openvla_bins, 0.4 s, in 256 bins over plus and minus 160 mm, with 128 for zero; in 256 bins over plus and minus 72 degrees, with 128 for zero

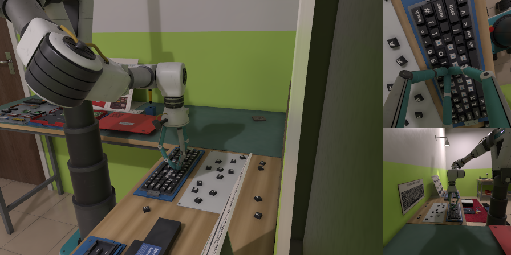R -45 124 918, 3 93 37, -42 -32 85, 0, tips 0 -5 200, 6 4 200, -6 4 201. Base. Camera 474, -3 -93 -37

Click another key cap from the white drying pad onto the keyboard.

128 129 128 128 128 128 13 128 135 124 119 123 122 138 122 123 128 128 128
